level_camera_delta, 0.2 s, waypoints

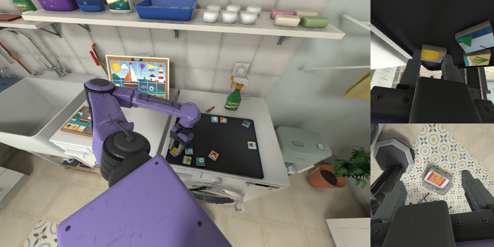R 519 144 -373, 0 100 0, 64 0 -77, 94. L -49 580 285, -33 87 -35, 72 0 -69, 36. Base. Head 50 52. Camera 608, 0 79 61, 100 0 0

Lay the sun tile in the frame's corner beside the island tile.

R500500500 L500492500500500500490 B500500500 E499500
